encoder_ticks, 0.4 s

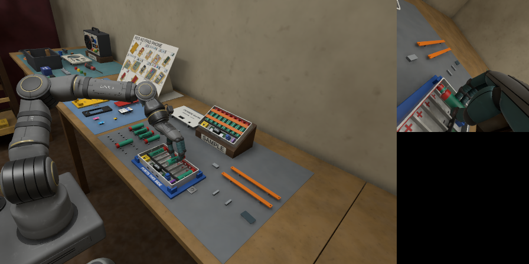R joints 108 -59 80 113 14 59 59, 410 -134 66, -7 -22 -97, 2 -98 22, 13, tips 13 27 104, 20 52 105, 6 53 105. Torso joints 417. Base. Camera 51 -585 508, 60 61 -52, 73 -68 6
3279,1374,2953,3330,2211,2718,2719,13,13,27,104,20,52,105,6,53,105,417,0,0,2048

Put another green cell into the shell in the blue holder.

3317,1366,2979,3331,2213,2679,2719,0,14,37,101,19,47,104,5,48,103,417,0,0,2048
